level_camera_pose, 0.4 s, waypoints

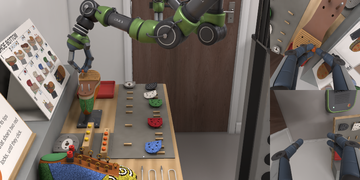R 112 466 1797, 0 100 0, -3 0 -100, 65, tips 0 -41 146, 12 40 146, -12 40 146. L -224 514 1353, 4 100 3, -87 5 -50, 3, tips 0 10 145, 12 -11 147, -12 -9 147. Base. Camera 710, -1 41 91, 100 1 0
R528616699500600500497500400065t500500500i500500500m500500500 L444628588504600503413505450003t500500500i500500500m500500500 B500500500

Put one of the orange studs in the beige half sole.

R528616699500600500497500400064 L444629589508599508414510451000t500497499i500504498m500504498
